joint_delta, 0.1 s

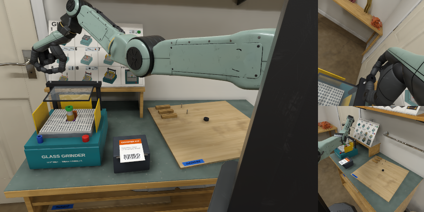R joints -74 72 40 24 -81 -36, 207 816 258, -2 4 -100, -40 92 4, 8, tips 23 36 128, 24 74 131, 8 53 76, -13 51 67. Torso joints 558. Base. Camera -291 122 509, 81 38 -44, 44 -90 5

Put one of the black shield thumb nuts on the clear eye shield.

R499501464502534488492t500507497i501491496m500500500r500500500 B500500500
